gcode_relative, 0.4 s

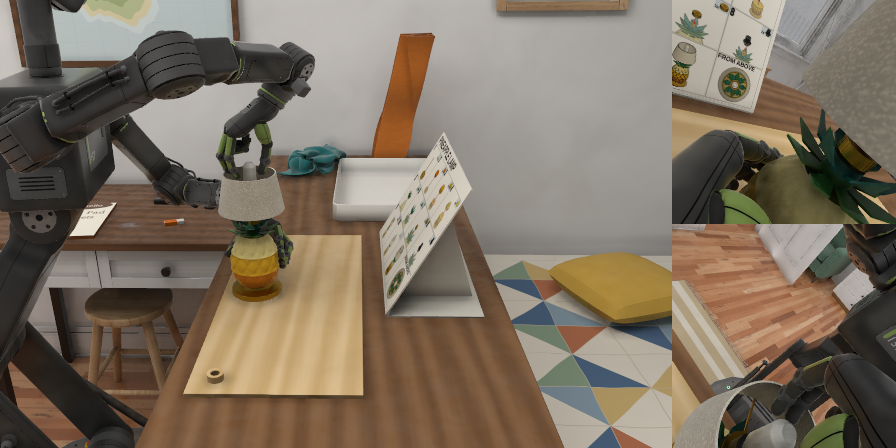R 417 -116 273, 0 1 -100, -97 -26 0, 35, tips 15 22 124, 24 71 125, 7 72 125, -10 40 66, -21 39 60. L 422 -108 88, -24 -91 -34, -97 26 0, 96, tips 15 9 124, 22 -102 125, 4 -101 126, -12 -100 122, -28 -96 106. Base. Camera 458 -1341 650, 10 92 -38, 99 -11 -1

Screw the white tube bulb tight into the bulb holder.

T1 G91 G1 X-0.4 Y-0.6 Z0.4 A-0.1 B-0.2 C48.7 S34.9
T2 G91 G1 X-0.1 Y0.3 Z0.1 A0.0 B0.0 C0.0 S81.0
